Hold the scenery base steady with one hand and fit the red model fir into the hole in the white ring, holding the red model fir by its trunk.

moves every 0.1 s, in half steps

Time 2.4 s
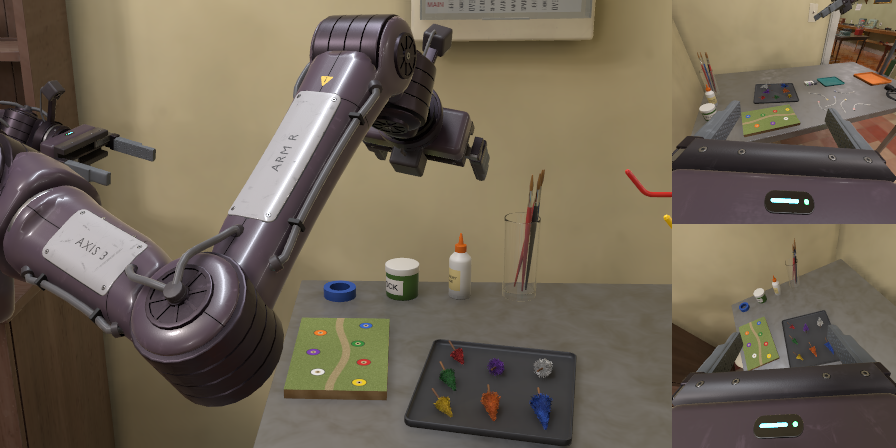C519 R527567511524554581593512464110e475570404 L419588591591518463461506408110e293596578

R498498498 L498498498
hold
Re505508507
Re510514515
hold
Re508514513
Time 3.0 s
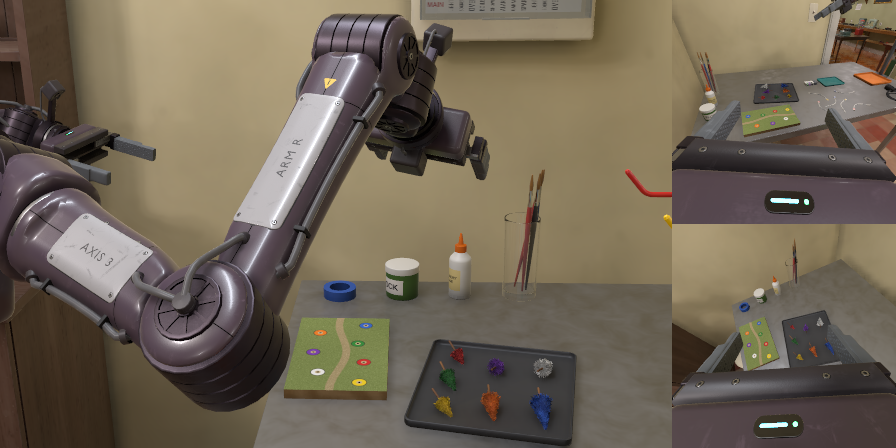C519 R527566511524554581593512464110e476572406 L419588591591518463461506408110e293596578

hold
Re508516515
Re511518518
Re511514518
Re509516519
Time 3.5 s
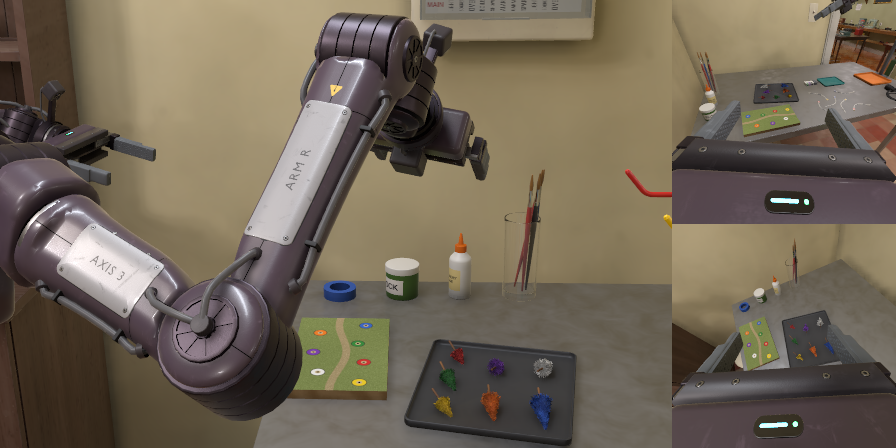C519 R527567511524554581593512464110e478577410 L419588591591518463461506408110e293596578

hold
hold
hold
hold
R496496501
R498486500e503490506 L498486498e502488502
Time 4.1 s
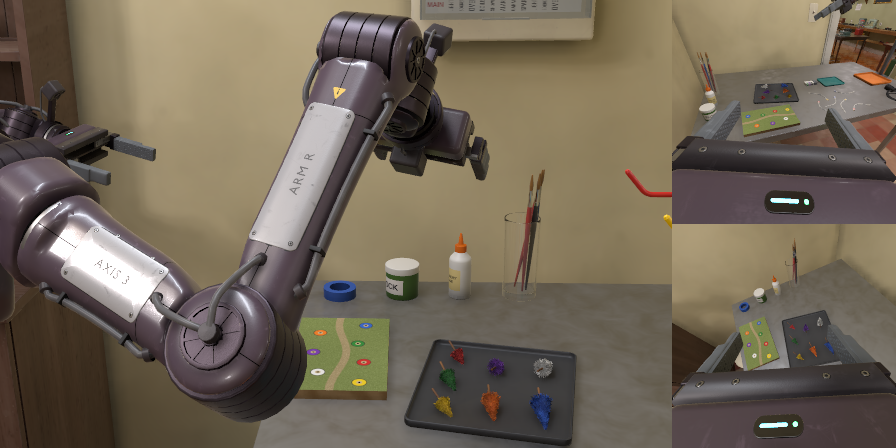C519 R527566511524554581593512464110e479578412 L419588591591518463461506408110e293596578

R498470498e503474506 L496470499e502472502
R497456496e502458500 L496456499e502460502
R495448497e502446498 L496448499e503456506
R496448499e504448499 L498450498e503456506
R498454500e502454500 L498458500e503460504
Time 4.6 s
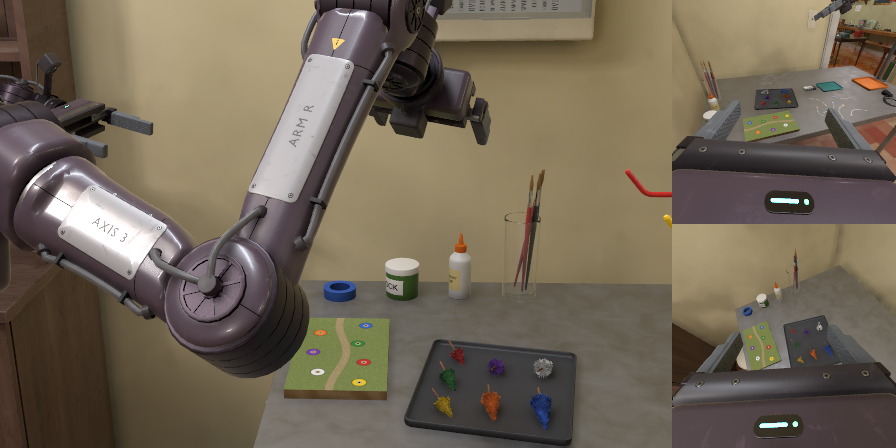C519 R527555510524554581593512464110e479568412 L419576591591518463461506408110e293586578

R498462500e500460500 L498462500e502462502
R498462498e500462500 L498462498e502462500
R496460499e500460500 L498460498e502462500
R496466499e498464500 L496466499e502462500
R496480499e498478500 L496482499e500472498
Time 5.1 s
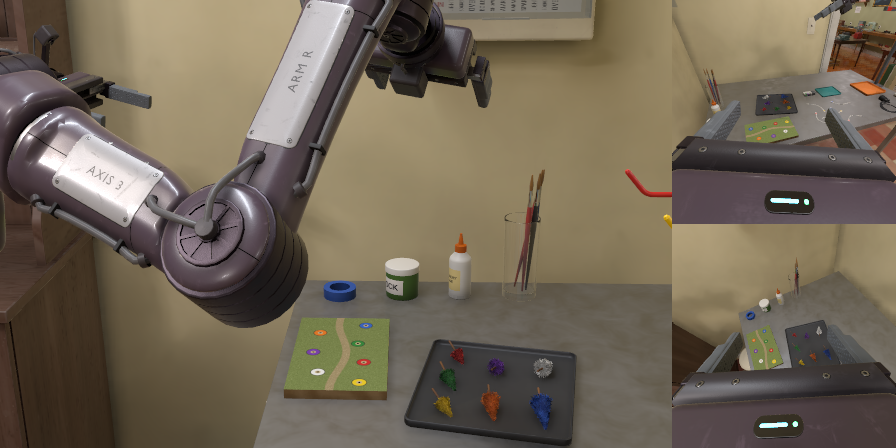C519 R527545511524554581593512464110e479557412 L419566591591518463461506408110e293575578

R498494498
hold
hold
hold
R498500500500500500492 L497496496500500500491
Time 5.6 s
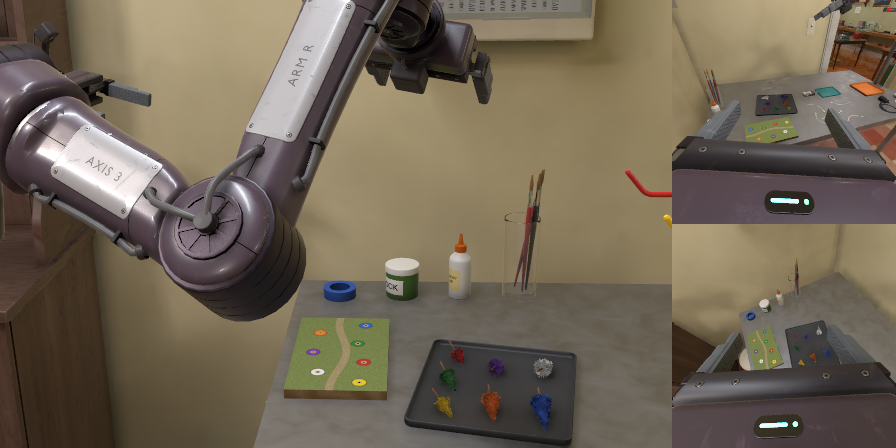C519 R527544511524554581593512464110e479557412 L419566591591518463461506408110e292574578

R501516508e495498493 L505500491500498502500
R505538519500500500484e490498485 L512504486500498502483
R509556529e487496482 L519508481501498504500
R510568537500500500484e490498485 L525512480501496506478
R511580545e495500493 L529514479501494506500
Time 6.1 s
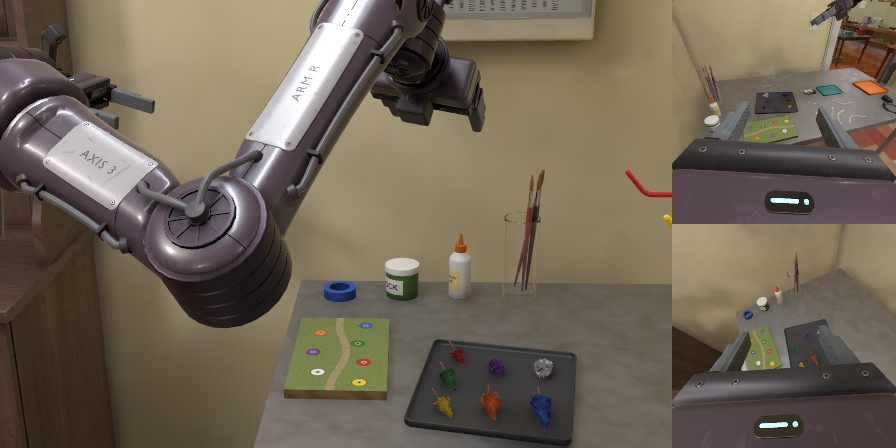C519 R529556517524555580593513464087e477556409 L423568588591521465463505407084e295575579

R512584549502502502492 L531520481501494508491
R508580547504512510500 L534524484502494510500
R505570544505522519492 L538530486500492510491
R502562540508526525500 L541534489500492510500
R502556538508528525493 L541536493502492510492
